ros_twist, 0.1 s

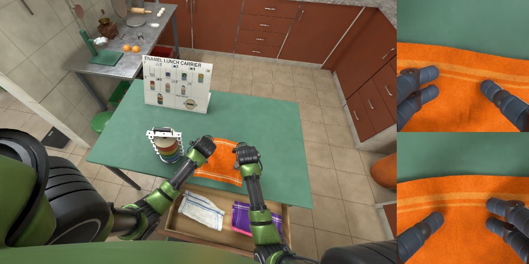R 471 -120 837, 0 0 -100, -100 0 0, 44, tips 0 -29 146, 12 33 147, -12 32 147. L 475 52 837, 0 0 -100, 100 0 0, 44, tips 0 27 145, 12 -33 147, -12 -33 147. Base. Camera 98 14 1670, 52 11 -85, 21 -98 0

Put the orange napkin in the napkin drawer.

right_twist: {linear: {x: 0.000, y: 0.000, z: 0.000}, angular: {x: 0.00, y: 0.00, z: 0.00}}
right_gripper: {position: 0.040}
right_thumb: {thumb_x: 0.000, thumb_y: -0.034, thumb_z: 0.001}
right_index: {index_x: 0.000, index_y: -0.010, index_z: 0.000}
right_middle: {middle_x: 0.000, middle_y: 0.000, middle_z: 0.000}
left_twist: {linear: {x: 0.000, y: 0.000, z: 0.000}, angular: {x: 0.00, y: 0.00, z: 0.00}}
left_gripper: {position: 0.027}
left_thumb: {thumb_x: 0.000, thumb_y: 0.000, thumb_z: 0.000}
left_index: {index_x: 0.000, index_y: 0.000, index_z: 0.000}
left_middle: {middle_x: 0.000, middle_y: 0.000, middle_z: 0.000}
cmd_vel: {linear: {x: 0.000, y: 0.000}, angular: {z: 0.00}}
